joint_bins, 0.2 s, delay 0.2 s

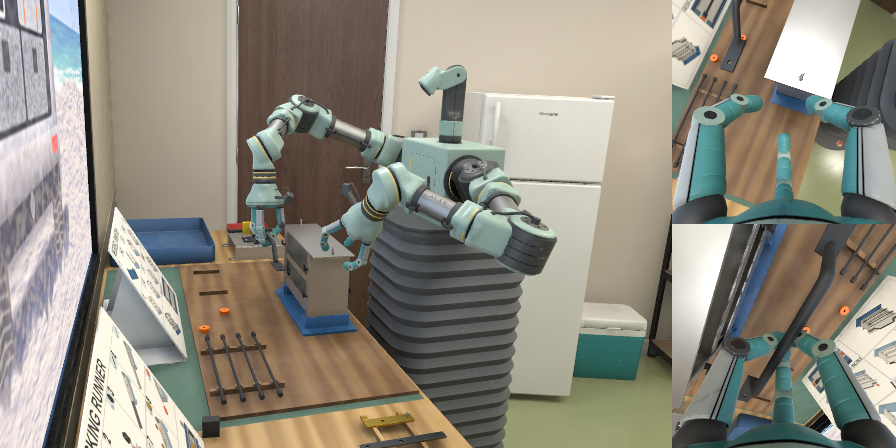R joints 114 10 -118 83 143 -75 82, 535 4 210, 0 14 -99, 100 -1 0, 0, tips 0 -7 145, 5 2 146, -5 2 145. L joints 60 73 -46 129 127 -80 124, 403 219 241, 22 -62 -75, -69 -64 33, 56, tips 0 36 146, 31 -18 146, -31 -18 147. Torso joints 414. Base. Camera 831 1426 611, -31 -92 -23, -95 31 4

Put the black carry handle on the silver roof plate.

141 136 132 158 127 134 146 62 128 128 128 128 128 128 128 128 128 128 128 128 128 128 128 128 102 128 128 128 128 128 128 128 128 128 128 128 128 128
